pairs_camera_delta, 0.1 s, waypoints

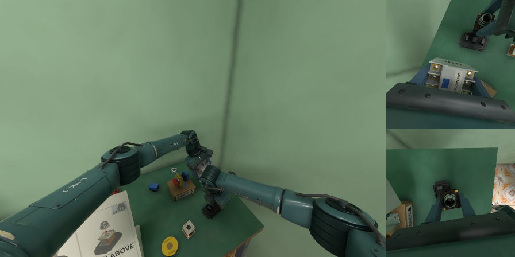R 106 317 606, 22 75 63, 66 36 -66, 39. L 53 214 701, 35 84 41, -72 52 -46, 80. Base. Camera 1447, 0 -88 -47

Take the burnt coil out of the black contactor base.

R: position x=+20 y=+24 z=-23 rotation rx=-0.2 ry=-0.3 rz=-0.6 grip=-10 | L: position x=+0 y=+1 z=-1 grip=-10 | base forward=+0 left=+0 turn_left=+0.0
